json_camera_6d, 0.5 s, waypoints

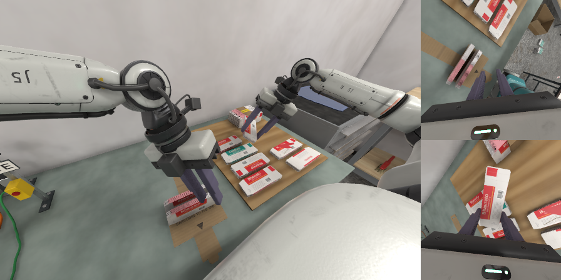R 164 -31 569, -41 64 65, 89 44 13, 57. L -2 132 326, 36 79 50, 88 -10 -47, 32. Base. Camera 1315, 0 -77 -64
{"right": {"position": [0.164, -0.031, 0.569], "rotation": [0.204, -0.627, 0.752, 0.888, 0.442, 0.128], "gripper": 0.057}, "left": {"position": [-0.002, 0.132, 0.326], "rotation": [0.320, -0.606, 0.729, 0.876, -0.105, -0.471], "gripper": 0.032}, "base": [0.000, 0.000, 0.000]}

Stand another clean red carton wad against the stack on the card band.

{"right": {"position": [0.111, 0.035, 0.469], "rotation": [-0.291, -0.611, 0.736, 0.734, 0.350, 0.582], "gripper": 0.054}, "left": {"position": [0.029, 0.072, 0.371], "rotation": [-0.200, -0.626, 0.754, 0.773, -0.574, -0.272], "gripper": 0.032}, "base": [0.000, 0.000, 0.000]}
